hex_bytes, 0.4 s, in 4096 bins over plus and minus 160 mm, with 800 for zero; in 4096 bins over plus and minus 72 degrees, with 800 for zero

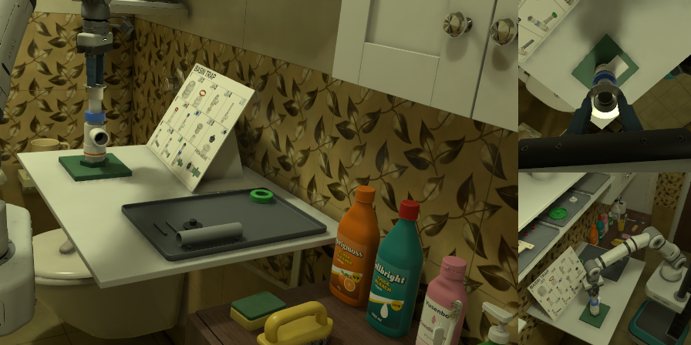R -397 284 1489, 0 100 0, -17 0 -99, 36. Base. Camera 525, 3 31 95, 100 -9 0

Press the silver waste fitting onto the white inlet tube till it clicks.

7FC80B881800800800AB2800800800
